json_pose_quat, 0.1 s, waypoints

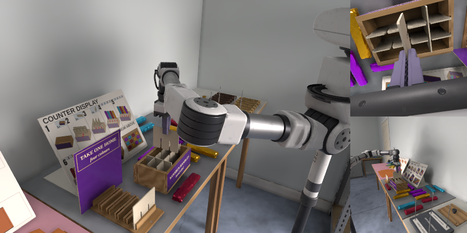R 666 -249 201, 1 0 -100, 44 90 1, 2. Base. Camera 641 597 633, -1 -91 -40, -100 -1 3
{"arm": {"position": [0.666, -0.249, 0.201], "rotation": [0.004, 0.224, 0.974, 0.003], "gripper": 0.002}, "base": [0.000, 0.000, 0.000]}

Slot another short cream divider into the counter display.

{"arm": {"position": [0.667, -0.249, 0.184], "rotation": [0.005, 0.224, 0.975, 0.003], "gripper": 0.000}}
